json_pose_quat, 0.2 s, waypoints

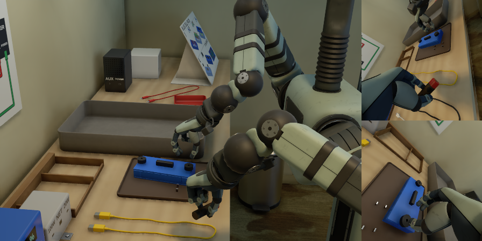R 404 -26 86, 2 -1 -100, 84 -54 2, 27, tips 12 20 104, 20 60 105, 6 60 105, -8 34 55. L 380 268 111, 0 0 -100, -64 77 0, 5, tips 13 -27 104, 13 -52 105, 5 -38 53, -8 -37 47. Base. Camera 470 987 630, -5 -91 -40, -100 5 1
{"right": {"position": [0.404, -0.026, 0.086], "rotation": [0.010, 0.879, 0.477, 0.004], "gripper": 0.027, "thumb": [0.012, 0.020, 0.104], "index": [0.020, 0.060, 0.105], "middle": [0.006, 0.060, 0.105], "ring": [-0.008, 0.034, 0.055]}, "left": {"position": [0.380, 0.268, 0.111], "rotation": [0.001, 0.339, -0.941, 0.000], "gripper": 0.005, "thumb": [0.013, -0.027, 0.104], "index": [0.013, -0.052, 0.105], "middle": [0.005, -0.038, 0.053], "ring": [-0.008, -0.037, 0.047]}, "base": [0.000, 0.000, 0.000]}

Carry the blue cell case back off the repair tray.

{"right": {"position": [0.415, -0.031, 0.088], "rotation": [0.033, 0.785, 0.618, 0.015], "gripper": 0.029, "thumb": [0.013, 0.019, 0.104], "middle": [0.005, 0.060, 0.105]}, "left": {"gripper": 0.000, "thumb": [0.014, -0.043, 0.098], "index": [0.016, -0.037, 0.099]}}
